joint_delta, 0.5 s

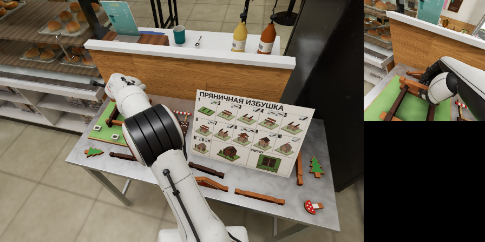R joints -29 38 81 -42 28 72, 771 370 108, 11 33 -94, 96 -28 1, 11, tips 21 50 176, 33 83 178, 9 83 177, -14 60 80, -31 59 72. Torso joints 528. Base. Camera 60 41 837, 60 6 -80, -2 -100 -9

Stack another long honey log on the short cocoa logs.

R498510503487485525489t501510497i499494498m499495498r500500500l501500500 B500500500
